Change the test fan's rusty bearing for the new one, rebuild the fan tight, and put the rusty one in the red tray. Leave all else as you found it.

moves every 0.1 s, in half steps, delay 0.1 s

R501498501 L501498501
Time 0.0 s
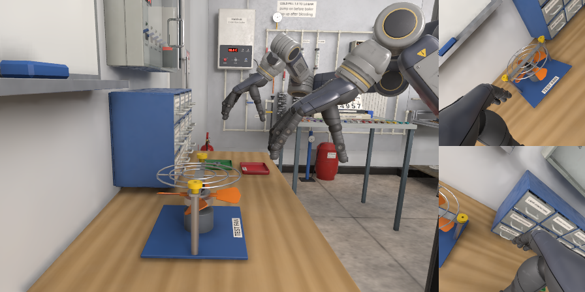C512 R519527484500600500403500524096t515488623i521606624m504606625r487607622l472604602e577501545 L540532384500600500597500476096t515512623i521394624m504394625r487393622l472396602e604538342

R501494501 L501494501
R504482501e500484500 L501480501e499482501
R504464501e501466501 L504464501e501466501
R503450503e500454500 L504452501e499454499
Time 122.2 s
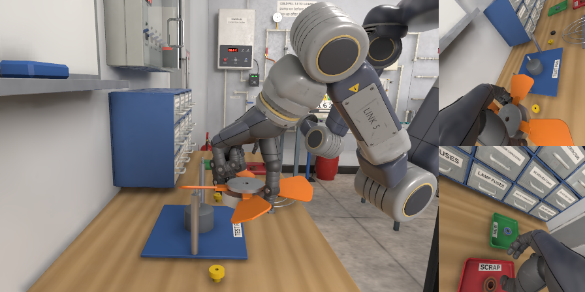C512 R525569558500600499410500543043t515519624i524576626m506576625r490540565l479539559e577542485 L510542359500600500570500429063t515493624i524416625m506415625r490457556l478458551e572541369

R396522531
R402524528501502501500
R426526523
R452526516
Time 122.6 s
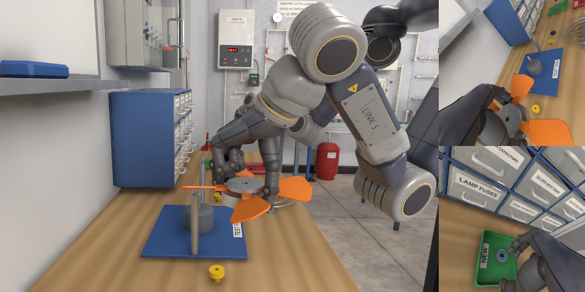C512 R503574565500600499410501543046t515517625i524577625m506577625r490540566l479539560e566533493 L510542359500600500570500429063t515493624i524416625m506415625r490457556l478458551e572541369

R478516506
hold
hold
R501500499
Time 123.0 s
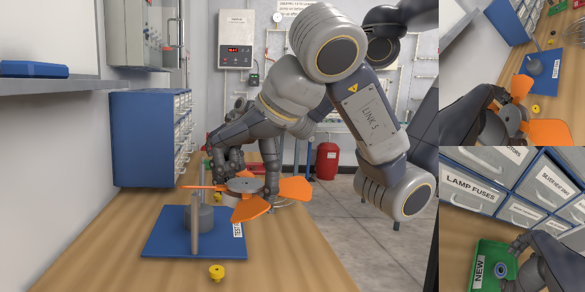C512 R498577567500600499410500544046t515517625i524577625m506577625r490540566l479539560e565532494 L510542359500600500570500429063t515493624i524416625m506415625r490457556l478458551e572541369

R501500499
R503502500
R504518501
R506534500
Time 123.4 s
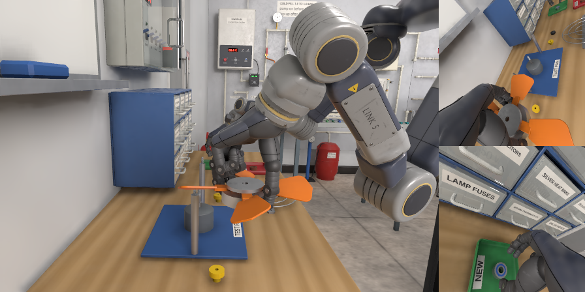C512 R498578567500600500410500544046t515517625i524577625m506577625r490540566l479539560e566532494 L510542359500600500570500429063t515493624i524416625m506415625r490457556l478458551e572541369

R506540500
R503536500t500505500i500496500m500496500
R503522500t500513500i500488500m500488500
R503510500t500513500i500488500m500488500
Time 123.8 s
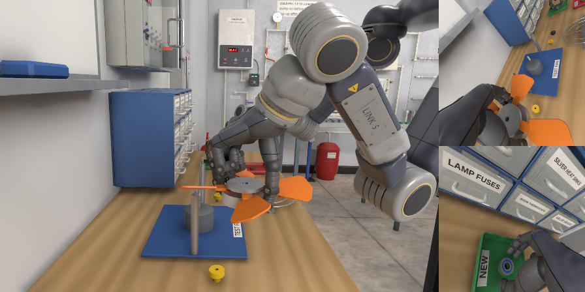C512 R499586567500600499410500543041t515519625i524575625m506575625r490540566l479539560e567533494 L510542359500600500570500429063t515493624i524416625m506415625r490457556l478458551e572541369

Rt500505500i500494500m500495500
Rt501510497i499496499m500497498r500500498l500500499
Rt502520493i499492497m500493496r500500497l500500497
Rt503526491i498488496m500490495
